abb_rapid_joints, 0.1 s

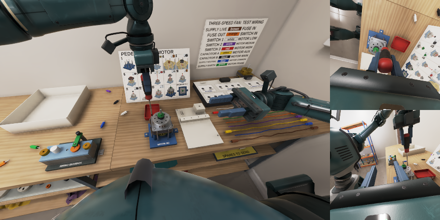R joints 90 92 -106 119 -1 63 -105, 326 -215 240, 0 100 0, 100 0 0, 48. L joints 115 11 -96 81 115 -92 -17, 452 -7 258, 0 -1 -100, 100 6 0, 29. Torso joints 382. Base. Head -10 45. Camera 109 -13 472, 70 -12 -71, -17 -99 0
T_ROB_R: MoveAbsJ [90.5,92.2,-105.6,118.8,-0.6,63.2,-105.1], vmax, fine, tool0;
T_ROB_R: g_MoveTo 48.4;
T_ROB_L: MoveAbsJ [114.8,10.9,-96.1,81.1,114.6,-92.4,-17.2], vmax, fine, tool0;
T_ROB_L: g_MoveTo 28.8;
Set_torso [381.6];
Set_base [0.0,0.0,0.0];
Set_head [-9.5,45.0];

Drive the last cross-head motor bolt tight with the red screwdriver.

T_ROB_L: MoveAbsJ [117.3,10.6,-99.3,81.3,117.5,-90.1,10.5], vmax, fine, tool0;
T_ROB_L: g_MoveTo 0.1;
Set_base [-0.1,-0.1,0.0];
Set_head [-9.4,45.0];
